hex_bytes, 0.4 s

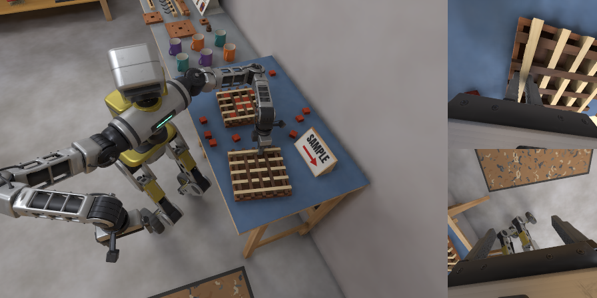R -255 792 216, 0 100 0, -94 0 -35, 110. L 190 940 634, 2 99 -12, 13 -12 -99, 13. Base. Camera 983, 3 83 56, 100 -3 0

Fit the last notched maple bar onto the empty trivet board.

8008008008008008000007FA80F82E8EC7FF7FFFF5800800800
